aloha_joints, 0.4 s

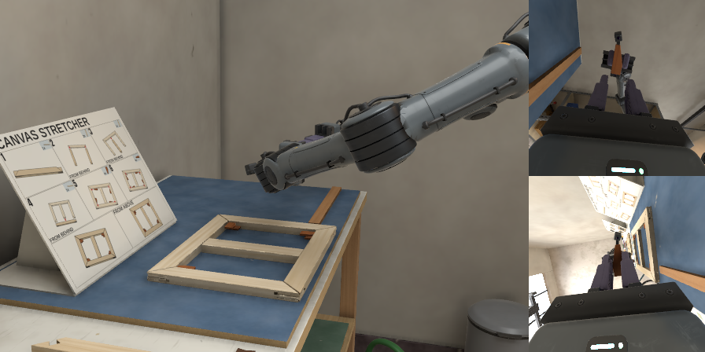R joints 55 28 -71 70 -20 37 -43, 618 28 160, 18 98 -6, 2 -7 -100, 19. L joints 55 45 -79 79 -5 48 -32, 581 91 162, 17 -99 0, 0 0 100, 32. Torso joints 458. Base. Camera -83 1345 460, 51 -82 -24, -85 -53 1
[0.954, 0.794, -1.380, 1.382, -0.083, 0.840, -0.558, 0.34, 0.958, 0.492, -1.231, 1.214, -0.346, 0.647, -0.744, 0.20, 0.458, 0.000, 0.000, 0.000]

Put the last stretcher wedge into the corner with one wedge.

[0.954, 0.794, -1.380, 1.383, -0.083, 0.839, -0.558, 0.34, 0.931, 0.467, -1.205, 1.190, -0.321, 0.680, -0.731, 0.13, 0.458, 0.000, 0.000, 0.000]
